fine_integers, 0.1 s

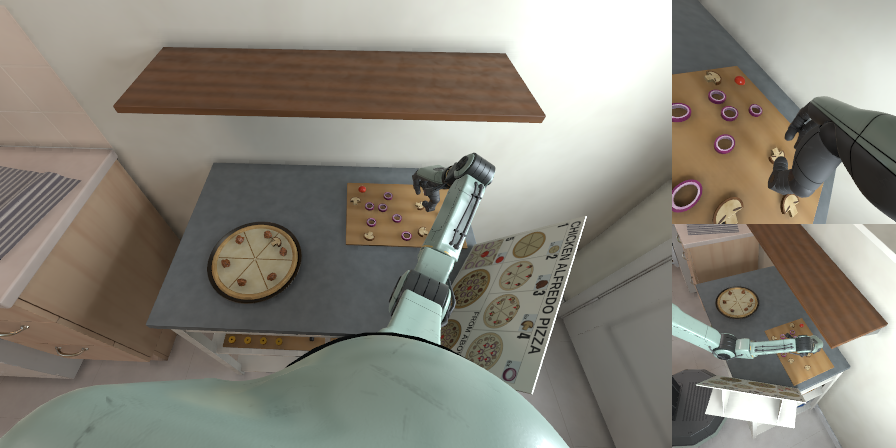R 778 59 52, -1 0 -100, 76 64 -1, 19, tips 23 30 129, 23 83 131, 8 53 89, -13 49 80. Base. Head 26 54. Camera 96 32 772, 53 26 -81, 44 -90 0
77840,5879,5236,-13201,-28380,17,1930,2270,2952,12881,2304,8321,13060,834,5263,8950,-1345,4872,7964,0,0,0,4547,9374

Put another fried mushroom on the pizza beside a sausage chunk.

78568,5107,4723,-13235,-28427,9,1948,2276,2931,12882,2306,8327,13056,835,5264,8961,-1343,4871,7975,9,-3,-1,4545,9373
